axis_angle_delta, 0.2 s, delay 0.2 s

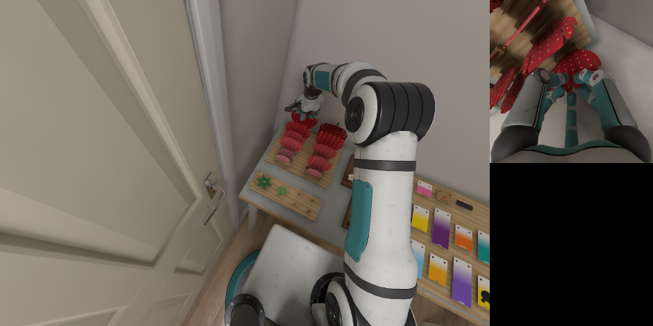R 707 297 140, 29 0 -96, 96 -1 29, 25, tips 0 -20 146, 19 -6 147, 12 16 146, -12 17 147, -20 -6 147. Base. Camera 2 221 831, 44 24 -87, 48 -88 0

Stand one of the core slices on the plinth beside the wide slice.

position: 0.4 0.0 -0.4; gripper: 2.5; thumb: 0.0 0.0 0.0; index: 0.0 0.0 0.0; middle: 0.0 0.0 0.0; ring: 0.0 0.0 0.0; little: 0.0 0.0 0.0
